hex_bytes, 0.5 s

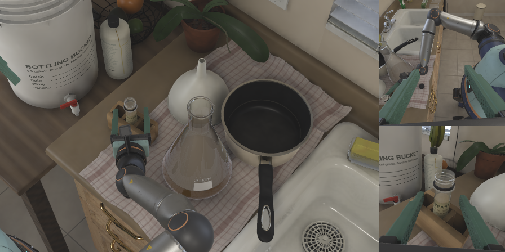R -120 1250 827, -7 28 96, 100 0 7, 62. L -331 898 633, 67 56 -49, -57 -4 -82, 80. Camera 1339, 2 84 54, 100 -2 0

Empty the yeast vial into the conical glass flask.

7FF7FE812800800800B39800800800800800800000
